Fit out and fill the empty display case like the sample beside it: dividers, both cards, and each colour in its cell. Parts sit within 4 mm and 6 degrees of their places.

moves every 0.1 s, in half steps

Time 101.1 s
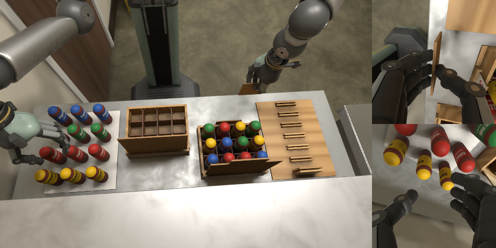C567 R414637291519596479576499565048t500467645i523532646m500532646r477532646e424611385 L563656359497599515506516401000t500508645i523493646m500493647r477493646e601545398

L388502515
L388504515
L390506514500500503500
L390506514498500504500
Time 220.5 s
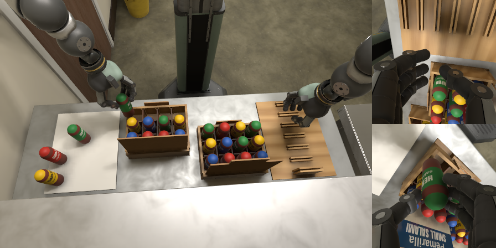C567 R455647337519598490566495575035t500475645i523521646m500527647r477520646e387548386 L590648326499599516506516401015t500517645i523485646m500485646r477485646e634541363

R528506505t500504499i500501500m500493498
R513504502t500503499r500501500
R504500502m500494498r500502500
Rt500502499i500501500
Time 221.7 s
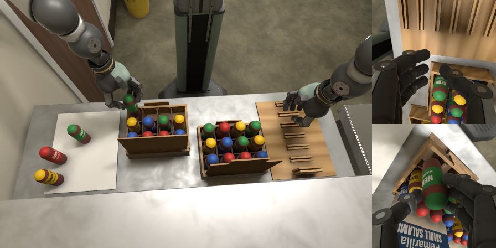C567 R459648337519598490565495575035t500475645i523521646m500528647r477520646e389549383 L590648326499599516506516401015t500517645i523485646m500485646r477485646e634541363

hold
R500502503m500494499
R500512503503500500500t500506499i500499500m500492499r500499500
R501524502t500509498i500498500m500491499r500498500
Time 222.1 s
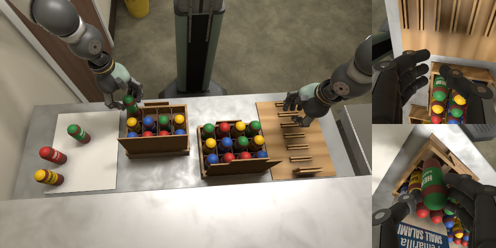C567 R458649337519598491565495575036t500473645i523522646m500527647r477521646e389549383 L590648326499599516506516401015t500517645i523485646m500485646r477485646e634541363

R501534502m500491498r500497500
R501538502m500492498r500498500
R500540503t500505499m500492498r500501500
R501534502t500503499i500501500m500493498
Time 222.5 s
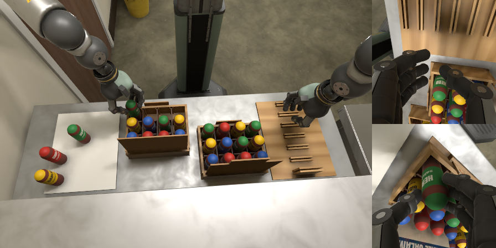C567 R458658336519598491565494575035t500475645i523520646m500528648r477519646e390553380 L590648326499599516506516401015t500517645i523485646m500485646r477485646e634541363

R503526503r500502500
R501516504t500502499i500502500m500494498r500502500
R501506502
R500502503
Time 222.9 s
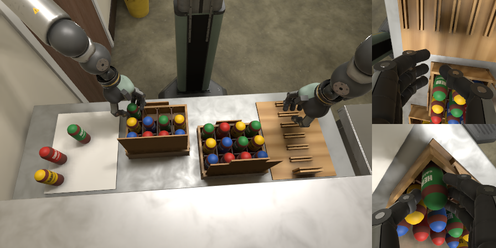C567 R459662336519598491565494575036t500473645i523522646m500527647r477521646e391554380 L590648326499599516506516401015t500517645i523485646m500485646r477485646e634541363

Rt500506499i500499500m500492499r500499500
Rt500509498i500498500m500491498r500497500
R501496502
Rm500492498
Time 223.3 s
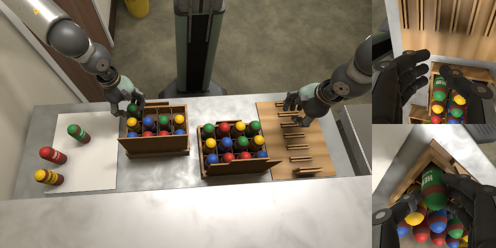C567 R458663337519598491565494575035t500475645i523521646m500527647r477520646e391555380 L590648326499599516506516401015t500517645i523485646m500485646r477485646e634541363

Rt500505499r500501500
Rt500503499i500501500m500494499r500501500
R501500502t500501500i500501500m500498500
Rt500499500m500501500
hold
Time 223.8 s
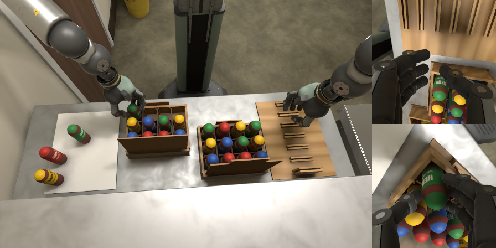C567 R459663336519598491565494575038t500474645i523521646m500529648r477520646e391555379 L590648326499599516506516401015t500517645i523485646m500485646r477485646e634541363

R501498504t500499500i500501500r500501500
Rt500499500i500502500m500501500r500502500
R500496503t500497500i500504500m500503500r500504500
R500482503t500493499i500508500m500506499r500509500
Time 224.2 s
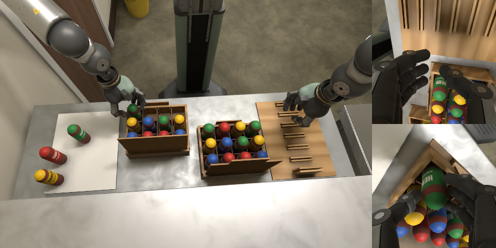C567 R459662337519598491565494575041t500472645i523524646m500531648r477523646e391555380 L590648326499599516506516401015t500517645i523485646m500485646r477485646e634541363

R500464500i500509500m500505499r500510500
R492458497m500502499
R482458489t500498500m500499500e494480508
R464464481m500498500e492476509
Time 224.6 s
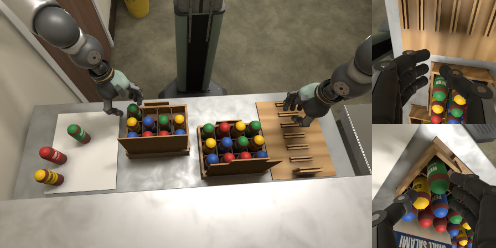C567 R456654335519598491565494575049t500466645i523531646m500533647r477531646e389551382 L590648326499599516506516401015t500517645i523485646m500485646r477485646e634540363

R446468468
R429474458
R415480452
R411486450
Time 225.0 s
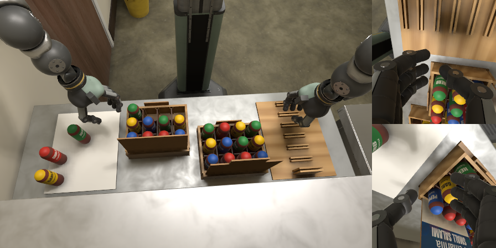C567 R439649325519598491565494575049t500466645i523532646m500532647r477532646e387548387 L590648326499599516506516401015t500517645i523485646m500485646r477485646e634541363

R410488448
R413492449
R416496449
R417502450
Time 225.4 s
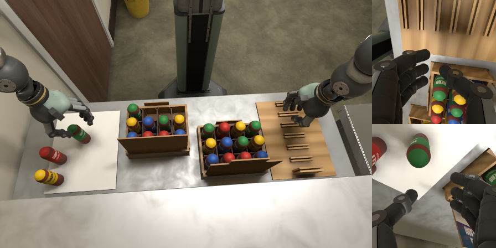C567 R420648313520598491565494576048t500466645i523532646m500532647r477532646e387547386 L590648326499599516506516401015t500517645i523485646m500485646r477485646e634541363

R418506452e519496464
R420506453
R424502452
R433504463498502501500
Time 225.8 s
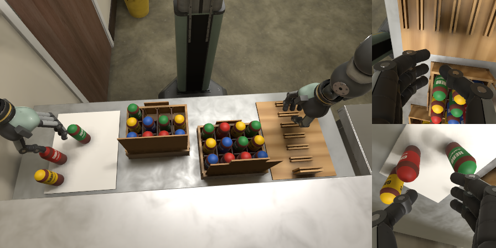C567 R402650302520598491565494575048t500466645i523532646m500532647r477532646e391547378 L590648326499599516506516401015t500517645i523485646m500485646r477485646e634541363

R447500469
R462502477
R475504487
R489502496
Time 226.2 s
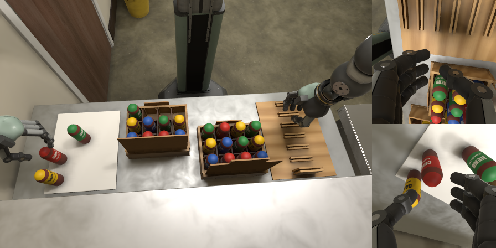C567 R395651297519598491566494575048t500466645i523532646m500532647r477532646e395549372 L590648326499599516506516401015t500517645i523485646m500485646r477485646e634540363

R498498501498500501500
hold
hold
hold
hold
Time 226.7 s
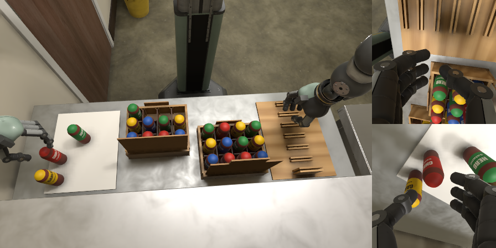C567 R394651297519598490566495575048t500466645i523532646m500532647r477532646e395549372 L590648326499599516506516401015t500517645i523485646m500485646r477485646e634540363

R505498503
hold
hold
hold
R502514506
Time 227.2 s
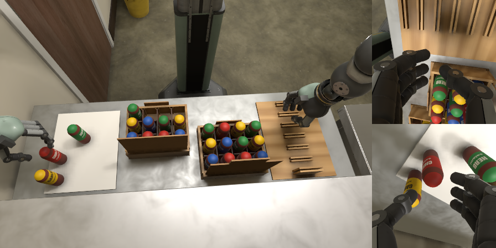C567 R395651297519598490566495575048t500466645i523532646m500532647r477532646e395549372 L590648326499599516506516401015t500517645i523485646m500485646r477485646e634540363

R501530507
R500538506
R498536504
R503532503
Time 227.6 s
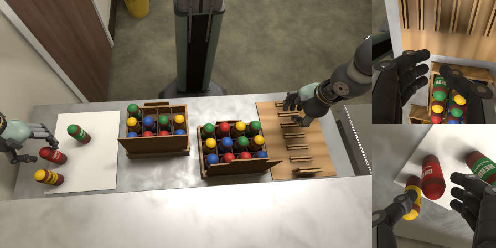C567 R394659298519598490566495575048t500466645i523532646m500532647r477532646e397553371 L590648326499599516506516401015t500517645i523485646m500485646r477485646e634540363

R503522503
R503510503
hold
R503498503
hold
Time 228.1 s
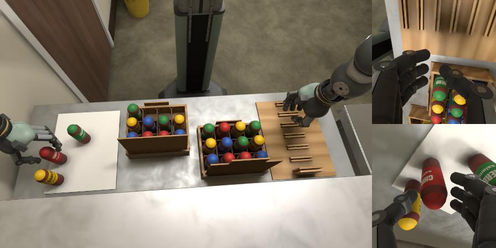C567 R394662298519598490566495575048t500466645i523532646m500532647r477532646e398555370 L590648326499599516506516401015t500517645i523485646m500485646r477485646e634540363

Rt500502500i500499500m500498500r500499500
Rt500505500i500495500m500495500r500496500
R503498503m500495500
Rt500505500m500495500r500496500
Rt500505500i500496500m500495500r500496500
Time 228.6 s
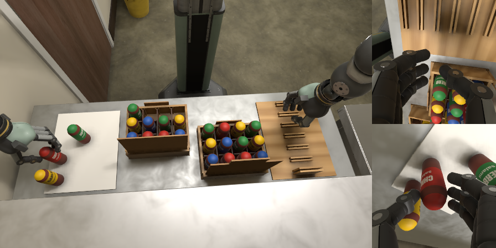C567 R395662298519598490566495575040t500470645i523527646m500528647r477528646e398555370 L590648326499599516506516401015t500517645i523485646m500485646r477485646e634540363

Rt500505500i500496500m500495500r500496500
Rt500501500i500500501m500499500r500499501
Rt500506499i500499500m500496499r500499500
Rt500512496i500496499m500493498r500496499
Rt500516495i500493498m500490497r500493498
Rt500514495
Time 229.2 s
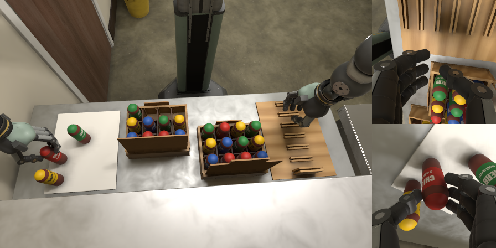C567 R395662298519598490566495575035t500476644i523522646m500528647r477522646e398555370 L590648326499599516506516401015t500517645i523485646m500485646r477485646e634540363

Rt500513496i500495499m500486497r500495499
R503496503t500510498
R507486505t500509498i500499500m500487497r500498500
R515474508t500507498i500501500m500488497r500499500
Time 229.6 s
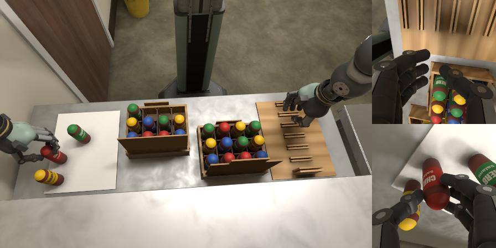C567 R395662298519598490566495575034t500477644i523518645m500529647r477519645e397555371 L590648326499599516506516401015t500517645i523485646m500485646r477485646e634540363

R528466510t500506499i500502501m500489498r500501501
R542458514t500504499i500503501m500490498r500502501
R554450519t500503499i500503501m500491498r500503500
R565444523t500502499r500502500
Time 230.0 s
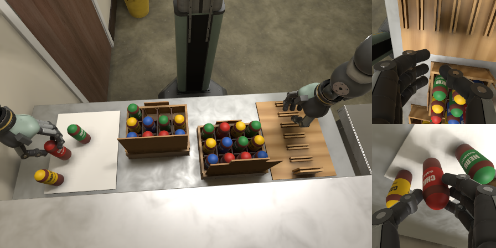C567 R403654301519598490566495575035t500476645i523520646m500529647r477521646e393550376 L590648326499599516506516401015t500517645i523485646m500485646r477485646e634540363

R573438524t500502499i500502500m500492498r500502500
R578434525m500491498
R582432527t500506499i500499500m500490498r500499500e491474511
R582436530t500509498m500489498r500498500
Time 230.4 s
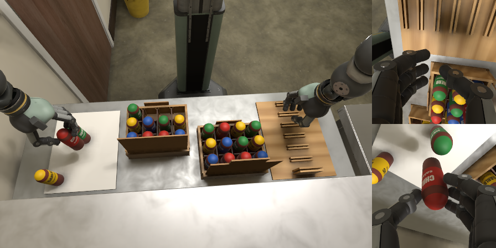C567 R417642305518598490566496575036t500474645i523522646m500527647r477522646e389545382 L590648326499599516506516401015t500517645i523485646m500485646r477485646e634540363

R584436530i500498500
R584440533i500498500r500498500
R586446534502498499500t500507498i500499500m500490498r500499500
R589452539t500505499i500501500m500491498r500501500
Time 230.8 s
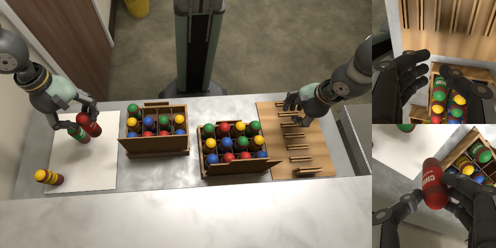C567 R437628313519598490566495575035t500475645i523520646m500528647r477520646e388542383 L590648326499599516506516401015t500517645i523485646m500485646r477485646e634540363

R590466546t500503499m500492498
R588480553i500502500r500502500
R587498560t500502499m500493498r500502500e513494478 Le497502500
R581514562
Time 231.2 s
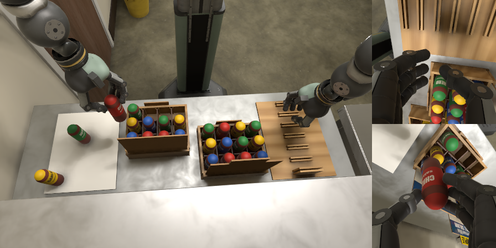C567 R456624324519598490565495576036t500474645i523521646m500527647r477522646e390541380 L590648326499599516506516401015t500517645i523485646m500485646r477485646e634540363

R571526560t500505499m500491498r500500501
R561540555t500508498i500498500m500490498r500498500
R544554544t500510498m500489498
R533564532m500490498
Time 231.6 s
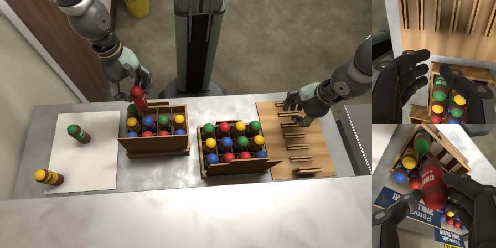C567 R469633335519598490565495576035t500474645i523520646m500527647r477521646e393544376 L590648326499599516506516401015t500517645i523485646m500485646r477485646e634540363

R521564521t500507498m500491498
R511556512t500505499i500501500m500491498r500501500
R504546507t500503499i500502500m500492498
R501530504500500500500t500502499r500502500
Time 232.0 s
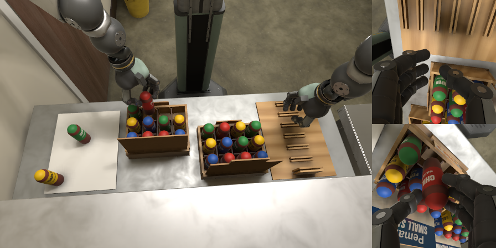C567 R472646338519598491565494576035t500475645i523520646m500528648r477521646e395550373 L590648326499599516506516401015t500517645i523485646m500485646r477485646e634540363

R500514503i500502500m500493498
hold
R500498503t500506499i500499500m500491498r500499500
Rt500509498i500498500m500490498r500498500
